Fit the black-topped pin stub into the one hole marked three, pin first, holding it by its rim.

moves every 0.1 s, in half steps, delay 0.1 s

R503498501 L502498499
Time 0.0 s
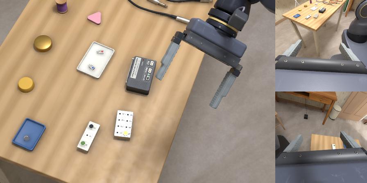C562 R531692352457553427410466529110e611636344 L548707236480546586598509518110e627641196

R500500500
R493502500500502500500
R482506498502508499500 L503500501
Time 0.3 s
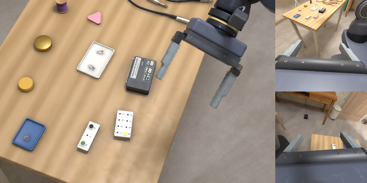C562 R531692352457553427410466529110e611636345 L548707236480546586598509518110e627641196

R469510497501512497500
R454512497501516497500
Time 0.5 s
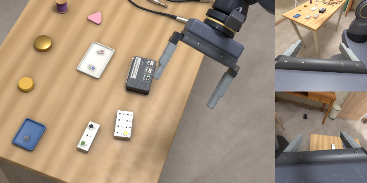C562 R528693352454554429411467532110e610635345 L548708236480546586598509518110e627641196

R441518499501522497500
R431522499499528496500
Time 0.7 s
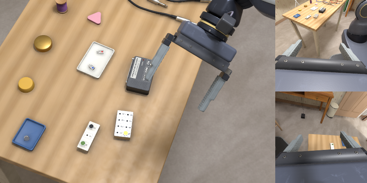C562 R522694351451554432413468537110e607635345 L548707236480546586598509518110e627641196

R427526500498532494500e470498499
R420530500498536494500e466498497
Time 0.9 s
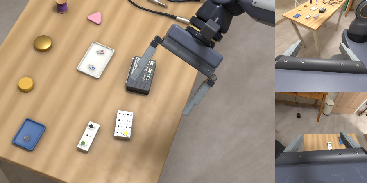C562 R514697351445555437417470547110e604635345 L548707236480546586598509518110e627641196

R418534501497540492500e467500501
R417538504494544492500e465500505
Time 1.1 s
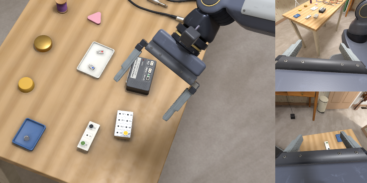C562 R507700351440556443421472555110e602635345 L548708236480546586598509518110e627641196

R420544507492548491500e463502506
R425548508489552491500e461504507
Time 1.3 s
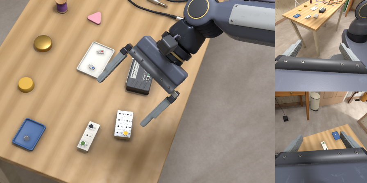C562 R496705352432557454433477571110e596635346 L548707236480546586598509518110e627641196

R435552508488554489500
R445558511488556489500
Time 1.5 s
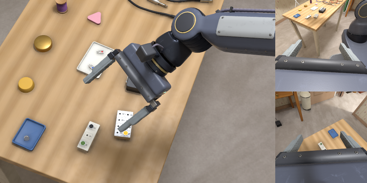C562 R490709352428558462443481580110e594636346 L548708236480546586598509518110e627641196

R456562514489556488500
R470562513488556486500
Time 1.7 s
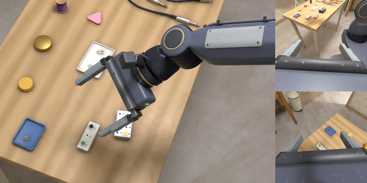C562 R483716353424559474460487591110e589636348 L548708236480546586598509518110e627641196

R485562513488556486500e465512512
R497562514489554488500e467514516
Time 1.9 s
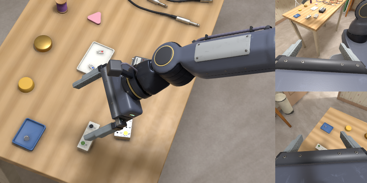C562 R479723354423563488479494598110e584637348 L548708236480546586598509518110e627641196

R509560516491552487500e467514516
R517556510493548486500e469514514
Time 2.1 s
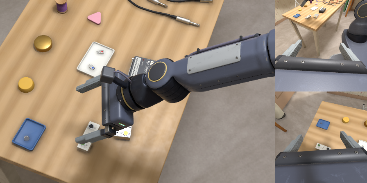C562 R479732356426567503504500600110e579640351 L548708236480546586598509518110e627641196

R521548510495544489500e471514515
R527546508495538489500e475514513
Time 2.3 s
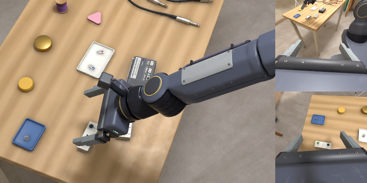C562 R480737358431571514522501598110e576641352 L548708236480546586598509518110e627641196

R529538507498534489500e476512511
R531532506499530491500e481512511
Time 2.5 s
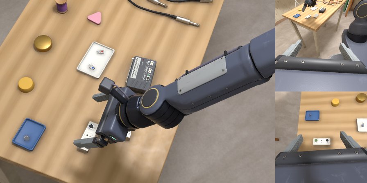C562 R483742358436574522535502594110e573643354 L548708236480546586598509518110e627641196

R527524503500524493500e484510509
R523518501498518494500e487508506
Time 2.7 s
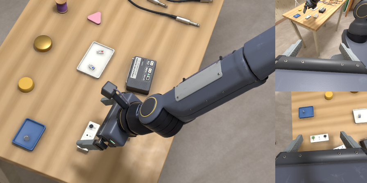C562 R486745359441576528545501589110e572644355 L548708236480546586598509518110e627641196

R517510500499514496500e492504506
R511504502
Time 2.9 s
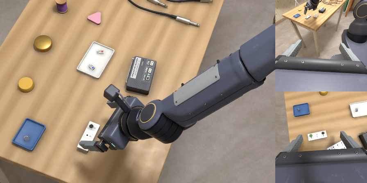C562 R488747359444577531549501587110e571644355 L548707236480546586598509518110e627641196

hold
R503500501
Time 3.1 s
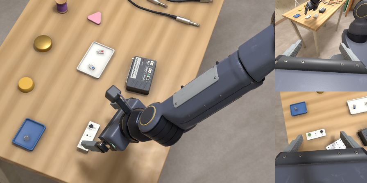C562 R489748359446577533552500585110e571644355 L548708236480546586598509518110e627641196

R502500499500500500500
hold
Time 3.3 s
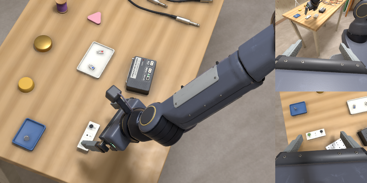C562 R489748359446577533552500585110e571644355 L548708236480546586598509518110e627641196

R500498500500500500460
R495504503500500500460
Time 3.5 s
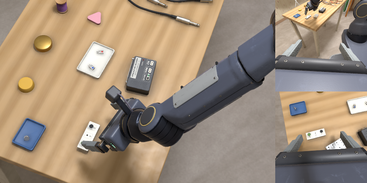C562 R489748359446578533552500585110e571644355 L548708236480546586598509518110e627641196

R490510507500500500460
R490512510
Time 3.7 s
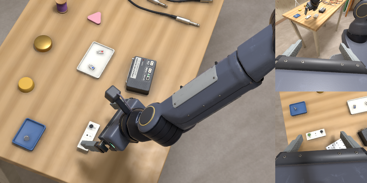C562 R488748360446578533552500585109e570645356 L548708236480546586598509518110e627641196

R490510510500500500460
R487512509500500500460
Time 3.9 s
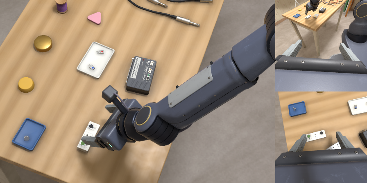C562 R486750361446578533552500585073e567647357 L548708236480546586598509518110e627641196

R486512507500500500460
R488512508500500500460
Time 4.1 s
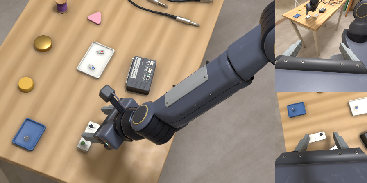C562 R485751362446578533552500585070e566647357 L548708236480546586598509518110e627641196

R490512507501500502465
R492516506
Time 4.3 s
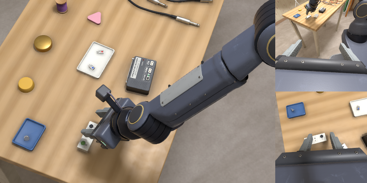C562 R483753363447578533552500585036e564649358 L548708236480546586598509518110e627641196

R492516506
R498514504
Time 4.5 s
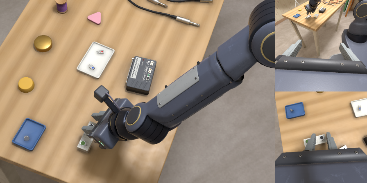C562 R482755363446577533552500585022e562651359 L548708236480546586598509518110e627641196

R501510502
R503506501
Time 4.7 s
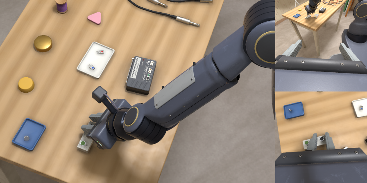C562 R482757364446577533552500585022e561651359 L548708236480546586598509518110e627641196

R502504499
hold
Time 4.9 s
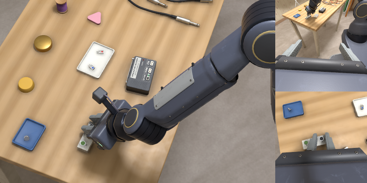C562 R482757364446577533552500585022e561652360 L548707236480546586598509518110e627641196

hold
hold
